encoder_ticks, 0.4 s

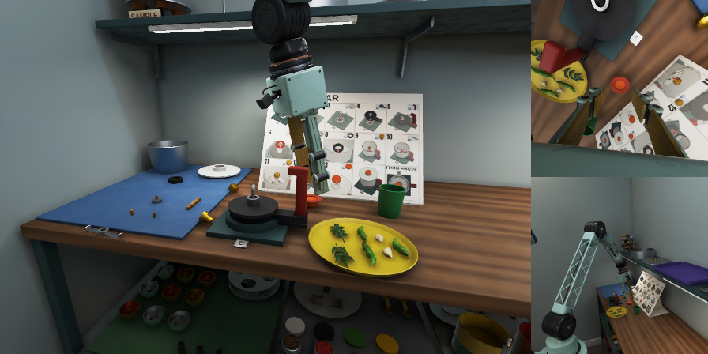R joints 23 35 103 -20 47 -61, 671 -368 73, -16 -20 -97, 79 -61 0, 64. Torso joints 31. Camera 416 180 266, 55 -78 -30, -81 -58 1
2313,2450,3225,1820,2582,1353,64,31

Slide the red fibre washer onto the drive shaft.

2316,2462,3235,1812,2560,1361,64,31
